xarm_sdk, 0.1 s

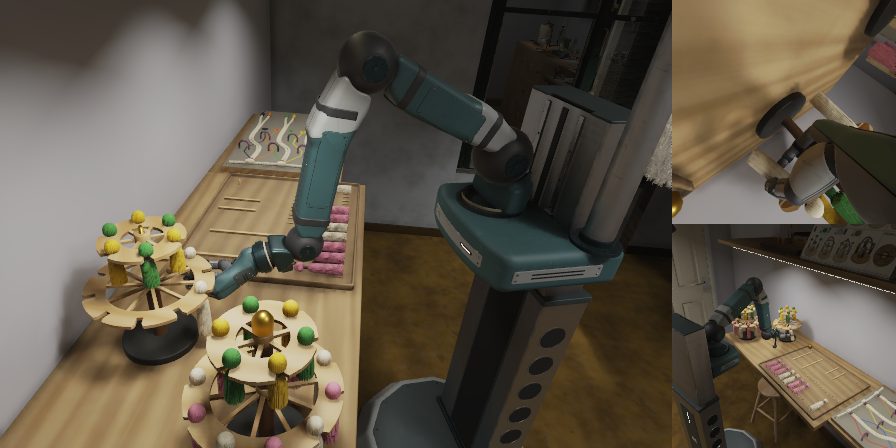R 672 -20 89, 81 -57 -13, 51 80 -33, 10, tips 17 29 124, 15 62 125, 7 45 62. Base. Camera 568 741 658, -20 -83 -51, -98 20 6
arm.set_servo_cartesian([672.3, -20.5, 88.8, -112.4, 69.3, -146.2])
arm.set_gripper_position(87)
arm.move_thumb(17.0, 28.9, 124.3)
arm.move_index(15.3, 62.2, 125.3)
arm.move_middle(6.7, 45.3, 62.2)
base.move(0.0, 0.0, 0.0)

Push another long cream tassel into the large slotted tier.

arm.set_servo_cartesian([666.2, -8.9, 88.8, -115.8, 67.4, -148.4])
arm.set_gripper_position(0)
arm.move_thumb(18.0, 38.7, 121.8)
arm.move_index(17.2, 52.3, 122.5)
arm.move_middle(6.7, 45.4, 62.1)
